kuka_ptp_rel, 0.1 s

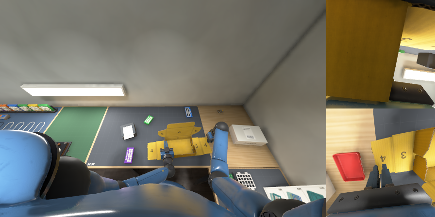R joints 12 12 82 1 -94 -27, 501 -301 82, 0 1 -100, -27 96 1, 12. L joints -56 -7 73 -77 -65 107, 432 47 65, 90 24 -35, -26 97 0, 3. Torso joints 805. Base. Camera 103 13 925, 62 10 -78, 16 -99 0

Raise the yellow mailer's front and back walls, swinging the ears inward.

R: PTP_REL {A1 1.31, A2 0.84, A3 -3.93, A4 0.69, A5 3.84, A6 -1.44}
R: GRIP(9.0)
L: PTP_REL {A1 -0.01, A2 -0.04, A3 0.05, A4 0.00, A5 0.00, A6 0.01}
L: GRIP(4.4)
